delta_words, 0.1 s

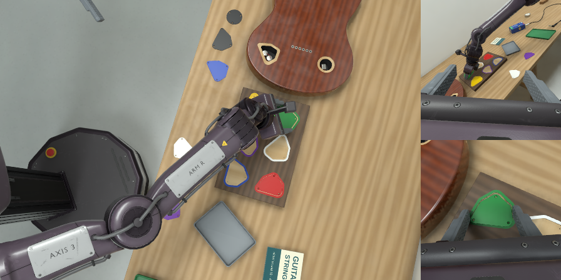R 208 959 212, 60 79 16, 25 0 -97, 70. L -186 665 396, 55 29 -78, -81 39 -43, 110. Camera 993, 0 99 15, 100 0 0

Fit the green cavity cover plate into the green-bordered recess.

R right 2 away 1 close 4 L right 0 tipaway 0
